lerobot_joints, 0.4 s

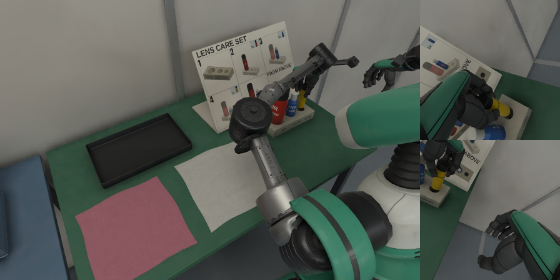R joints 138 94 -90 128 85 -85 37, 462 -345 145, 0 0 -100, 100 -5 0, 46, tips 15 16 124, 21 77 125, 4 77 125, -12 77 122, -28 79 109. L joints 123 1 -89 74 75 -71 51, 591 -163 110, 1 1 -100, -90 44 -1, 19, tips 15 -29 124, 21 -62 125, 4 -63 125, -12 -57 122, -28 -59 109. Torso joints 112. Base. Camera -33 470 707, 65 -26 -71, -40 -92 -3
{"right_j1.pos": 138.1, "right_j2.pos": 93.9, "right_j3.pos": -89.8, "right_j4.pos": 128.1, "right_j5.pos": 84.8, "right_j6.pos": -85.1, "right_j7.pos": 37.0, "right_grip.pos": 48, "right_thumb_x.pos": 15.2, "right_thumb_y.pos": 16.1, "right_thumb_z.pos": 124.4, "right_index_x.pos": 21.5, "right_index_y.pos": 77.0, "right_index_z.pos": 125.4, "right_middle_x.pos": 4.1, "right_middle_y.pos": 77.3, "right_middle_z.pos": 125.1, "right_ring_x.pos": -12.3, "right_ring_y.pos": 77.5, "right_ring_z.pos": 121.8, "right_little_x.pos": -27.9, "right_little_y.pos": 79.4, "right_little_z.pos": 109.2, "left_j1.pos": 123.1, "left_j2.pos": 1.5, "left_j3.pos": -88.9, "left_j4.pos": 74.3, "left_j5.pos": 75.1, "left_j6.pos": -71.1, "left_j7.pos": 51.0, "left_grip.pos": 20, "left_thumb_x.pos": 15.4, "left_thumb_y.pos": -28.6, "left_thumb_z.pos": 124.3, "left_index_x.pos": 20.6, "left_index_y.pos": -62.4, "left_index_z.pos": 125.4, "left_middle_x.pos": 4.0, "left_middle_y.pos": -63.0, "left_middle_z.pos": 125.1, "left_ring_x.pos": -12.3, "left_ring_y.pos": -56.6, "left_ring_z.pos": 121.7, "left_little_x.pos": -27.8, "left_little_y.pos": -58.6, "left_little_z.pos": 109.2, "t1.pos": 112.3, "forward.pos": 0.0, "left.pos": 0.0, "turn_left.pos": 0.0}

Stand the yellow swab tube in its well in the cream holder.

{"right_j1.pos": 138.1, "right_j2.pos": 93.9, "right_j3.pos": -89.8, "right_j4.pos": 128.0, "right_j5.pos": 84.8, "right_j6.pos": -85.2, "right_j7.pos": 37.0, "right_grip.pos": 48, "right_thumb_x.pos": 15.2, "right_thumb_y.pos": 16.2, "right_thumb_z.pos": 124.4, "right_index_x.pos": 21.4, "right_index_y.pos": 77.1, "right_index_z.pos": 125.4, "right_middle_x.pos": 4.2, "right_middle_y.pos": 76.7, "right_middle_z.pos": 125.0, "right_ring_x.pos": -12.3, "right_ring_y.pos": 77.5, "right_ring_z.pos": 121.8, "right_little_x.pos": -27.9, "right_little_y.pos": 79.6, "right_little_z.pos": 109.2, "left_j1.pos": 122.9, "left_j2.pos": 2.1, "left_j3.pos": -89.1, "left_j4.pos": 75.8, "left_j5.pos": 74.7, "left_j6.pos": -71.1, "left_j7.pos": 52.0, "left_grip.pos": 4, "left_thumb_x.pos": 17.8, "left_thumb_y.pos": -47.8, "left_thumb_z.pos": 118.2, "left_index_x.pos": 20.0, "left_index_y.pos": -48.3, "left_index_z.pos": 120.4, "left_middle_x.pos": 4.4, "left_middle_y.pos": -57.4, "left_middle_z.pos": 123.0, "left_ring_x.pos": -12.3, "left_ring_y.pos": -57.1, "left_ring_z.pos": 121.7, "left_little_x.pos": -27.8, "left_little_y.pos": -58.6, "left_little_z.pos": 109.3, "t1.pos": 112.3, "forward.pos": 0.0, "left.pos": -0.1, "turn_left.pos": 0.0}
